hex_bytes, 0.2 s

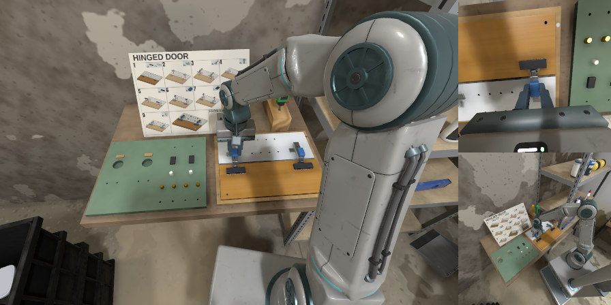R 19 528 442, 0 100 0, -100 0 -8, 19. Base. Camera 587, 0 77 64, 100 0 0

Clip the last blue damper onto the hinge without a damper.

7FD80186B800800800FFF800800800
